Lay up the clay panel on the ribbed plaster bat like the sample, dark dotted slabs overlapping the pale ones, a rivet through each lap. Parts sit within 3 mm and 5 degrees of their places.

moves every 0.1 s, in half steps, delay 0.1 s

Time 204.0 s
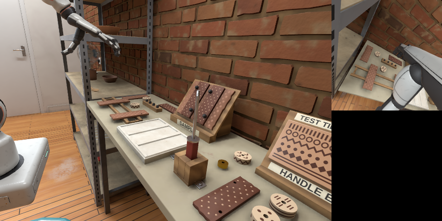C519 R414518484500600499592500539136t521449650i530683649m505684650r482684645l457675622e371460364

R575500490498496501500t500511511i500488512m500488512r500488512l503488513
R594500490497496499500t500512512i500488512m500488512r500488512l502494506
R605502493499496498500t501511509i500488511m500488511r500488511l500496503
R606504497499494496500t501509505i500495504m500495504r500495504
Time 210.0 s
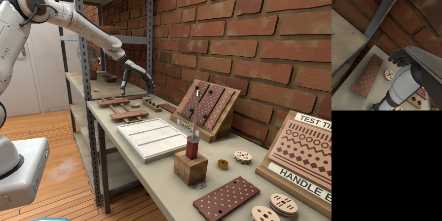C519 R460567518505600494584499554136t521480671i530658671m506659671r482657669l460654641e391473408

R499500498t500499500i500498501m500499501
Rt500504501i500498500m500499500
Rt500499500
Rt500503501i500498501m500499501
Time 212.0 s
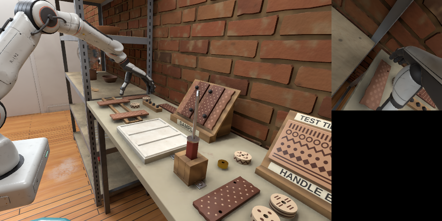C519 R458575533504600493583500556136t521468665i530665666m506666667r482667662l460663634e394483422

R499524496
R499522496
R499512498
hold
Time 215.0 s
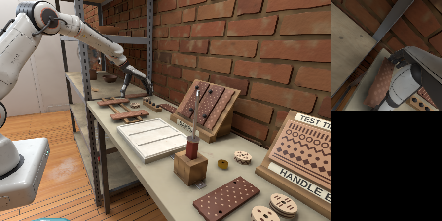C519 R458574533504600493583500556136t522475669i530659672m505659672r483651672l460647646e394483421

hold
R499492496t498506501
hold
hold
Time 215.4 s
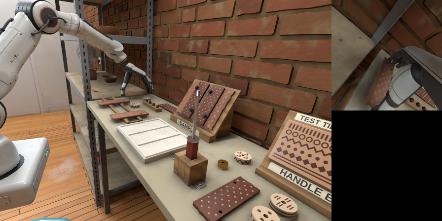C519 R458572533504600493583500556136t522474669i530658672m505659672r483651672l460647646e394482421

R503480489
R504464473
R511462444
R515474417500502500500t499506502i499487505
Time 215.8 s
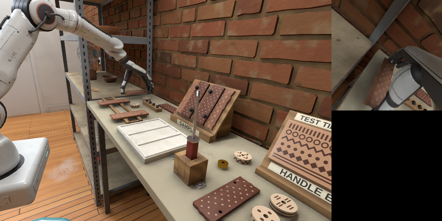C519 R459567527505600493583500556136t521474669i530658672m505659672r483651672l460647646e393478415

R520484399
R520490393
R521494390
R521496390
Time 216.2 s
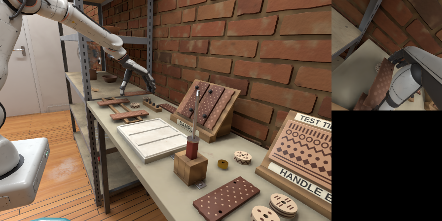C519 R465565502505600494583499555136t521474669i530657673m505658672r483651672l460647646e390468399

R522496392
R522496392
R522496392498502501500
R521498390
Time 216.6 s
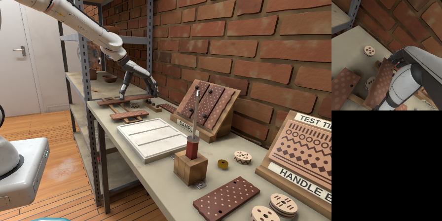C519 R469565482505600494584499555136t521474669i530657673m505658672r483651672l460647646e385463385

R521498390
R522498392
R522496392498502501500
R521496390
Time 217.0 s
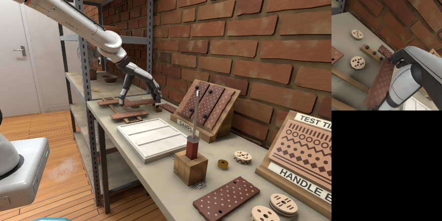C519 R474565456504600494584500554136t521474669i530657673m505658672r483651672l460647646e378460373

R523498389
R523498391
R522498392
R522498392
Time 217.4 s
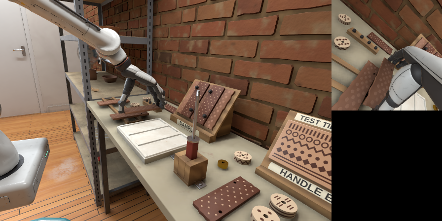C519 R479565433504600495584500554136t521474669i530657673m505658672r483651672l460647646e371460366

R520500401
R518502412496502499500
R512510439
R507516468
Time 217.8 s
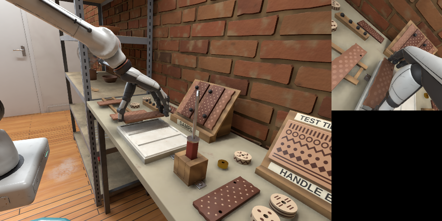C519 R482566418504600494584499554136t521474669i530657673m505658672r483651672l460647646e367460364

R503514489498500501500
R501504496
hold
hold
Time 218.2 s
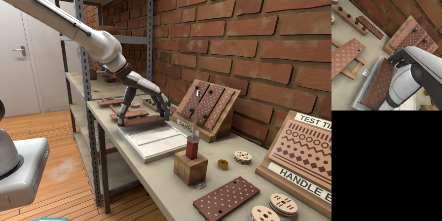C519 R483568416504600493584500554136t521474669i530657673m505658672r483651672l460647646e367460364

hold
hold
hold
R500500500
hold
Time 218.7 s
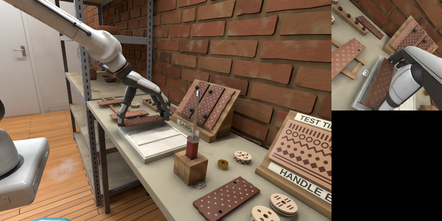C519 R483568416504600493584500554136t521474669i530657673m505658672r483651672l460647646e368460364

hold
hold
R501506502504500499500
R503516501506500498500
R502518499
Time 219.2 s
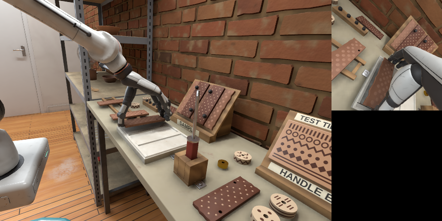C519 R483569417505600495584499554136t521474669i530657673m505658672r483651672l460647646e368460365

R501514497502500499500
R499508498502500499500
R499502498
hold
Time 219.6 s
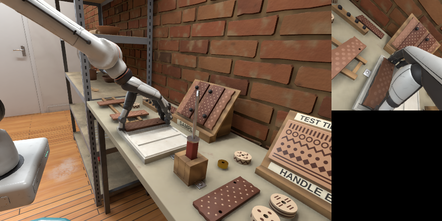C519 R484572417505600496584498554136t521474669i530657673m505658672r483651672l460647646e369460365

hold
R500502500t500505501i499491503m501497501
Rt500502500i500497501m500499500l500501500
R498500501t500499500i500501500m500501500
R497498499t500499499i500501499m500501499r500502499
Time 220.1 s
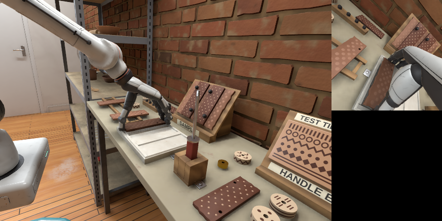C519 R484572417505600496584498554136t522473668i530658673m505658672r483651672l460647646e370460365

Rt498498499i500502499m500502498r500503498l500502499
Rt502497498i500503498m500503498r500504498l500503498
Rt500494496i500506495m500506495r500508495l500507496
R500498500t504494496i500510493m500505497r500512492l500511492
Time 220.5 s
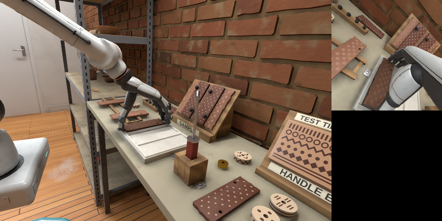C519 R483572417505600496584498554136t522470667i530661671m505661670r482654670l460648645e369460365

Rt495498498i500505495r500509494l500511492
R500496500t499501500i500501498r500506496
R498488501l500506495
R496478506l499505496
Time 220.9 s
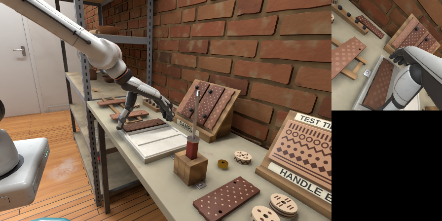C519 R483572417505600496584498554136t520467665i530666666m505665668r482665663l461657639e369460365

R483474525l499505496
R467474548l499503497
R451482571
R443492584501498502500
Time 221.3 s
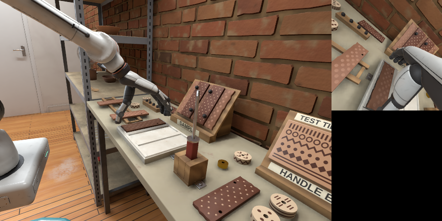C519 R479567424505600496585498553136t521468665i530666666m505665668r482666662l461660637e365460363

R439498589
R439496591
R439496591503500503500
R439498589
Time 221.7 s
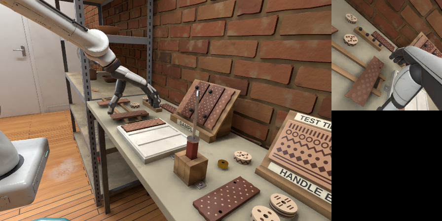C519 R464566446505600496584498554136t521468665i530666666m505665668r482666662l461659638e367460362

R439500589501500504500
R439498589
R439498591
R439498591503498503500
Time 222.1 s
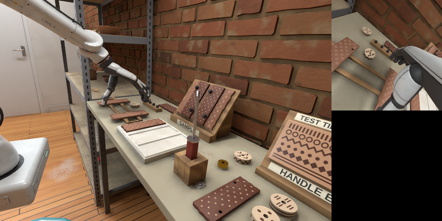C519 R451565466504600495585499553136t521468665i530666666m505665668r482666662l461658638e372460366

R441498589
R440498587
R444498579501500504500
R453498568
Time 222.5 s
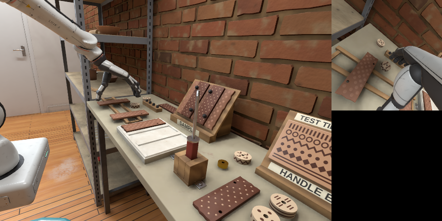C519 R439565483503600496584500554136t521468665i530666666m505665668r482666662l461658638e376461376

R466498551503498503500
R480498530
R491496511
hold
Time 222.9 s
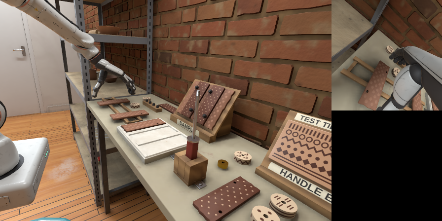C519 R432565493502600496584501554136t521468665i530666666m505665668r482666662l461658638e377461381

hold
R501500497
hold
hold
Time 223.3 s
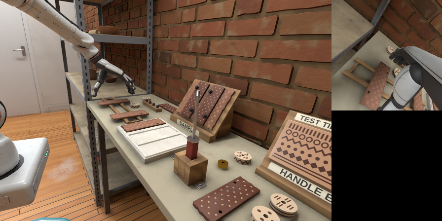C519 R432565493501600497584501554136t521468665i530666666m505665668r482666662l461658638e377461381

hold
R501498496
hold
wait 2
R501516497
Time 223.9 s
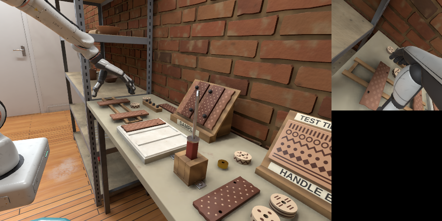C519 R433565493501600497584501554136t521468665i530666666m505665668r482666662l461658638e377461381

R502532499
R502540499
R502536499500502500500
R499530498
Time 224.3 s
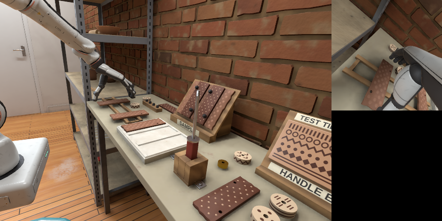C519 R433574493501600496584501554136t521468665i530666666m505665668r482666662l461658638e378462385

R499522496
hold
R499500498
hold
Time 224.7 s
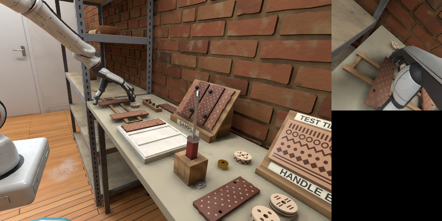C519 R433576493501600496584501554136t521468665i530666666m505665668r482666662l461658638e378462386

hold
Rt500502502i500497502m500497502r500498502l499494504
Rt500508506i500492506m500495504r500492506
Rt500510507i500489508m500495504r500495504
Rt500504502i500495504m500495504r500494504
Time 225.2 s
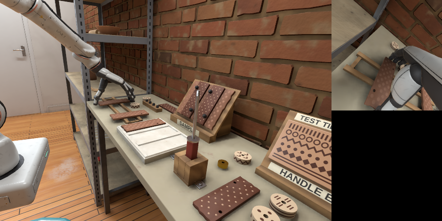C519 R433576493501600497584501554136t521473669i530661671m505661671r482660667l461649645e378462386

Rt500497497i500499499m500494503r500496502
Rt501501499i500495502m500499500r500494504l499502498
Rt500507502i500494502m500499499
Rt500512504i500493503
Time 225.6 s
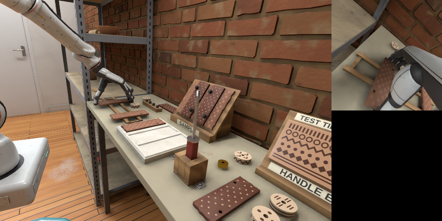C519 R433576493501600497584501554136t522472668i530659671m505659672r483655670l461646646e378462386

R501496497
R501486497t499507502m500497500
R504474492i499490504m500495501
R517464474t499505501
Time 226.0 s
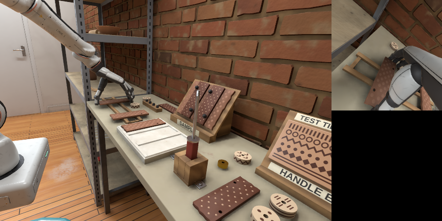C519 R433574492501600497584501553136t522476670i530661670m505661671r483654671l461646646e378462384

R532460450
R546466428
R554476413
R557482410
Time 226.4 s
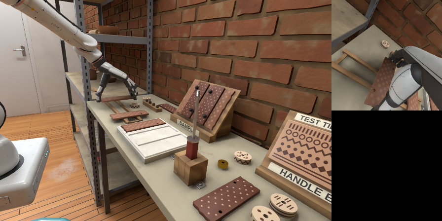C519 R442567478501600497584501554136t522475670i530660671m505660671r483654671l461646646e375460373

R557482410500500500500
R557484410
R558486407
R558488407
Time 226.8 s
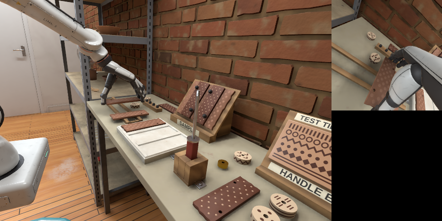C519 R455564459500600498584501554136t522475670i530660671m505660671r483654671l461646646e370460364

R558492407
R558494407
R558498407
R558500407t498506501i500491503m501496501
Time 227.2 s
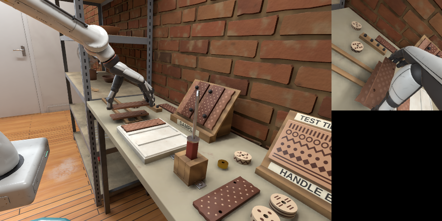C519 R467563440500600498584501554136t522475670i530660671m505660671r483654671l461646646e365460361

R558504407
R557506410
R558510407
R558510407
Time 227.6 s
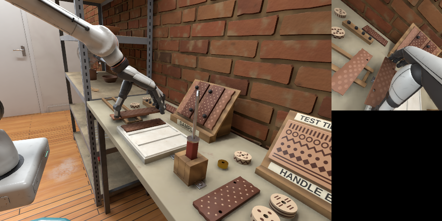C519 R482565418500600498584501554136t521476669i530660670m506661671r483654671l461646646e366460364

R555510411
R551512418
R544514429
R530518450
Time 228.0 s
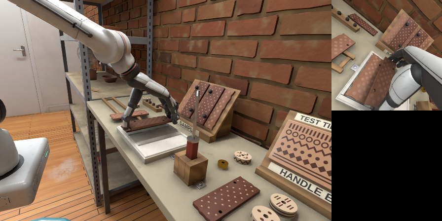C519 R491568403500600498584501554136t521476669i530660670m506661671r483654671l461646646e373460366

R515518474
R504512492
R499504498
hold
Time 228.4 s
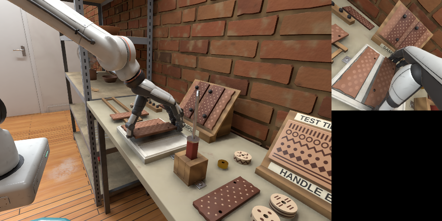C519 R494571400501600498584501554136t521476669i530660670m506661671r482654671l461646646e376460367

hold
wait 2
R498498501t500505501
hold
R498496501
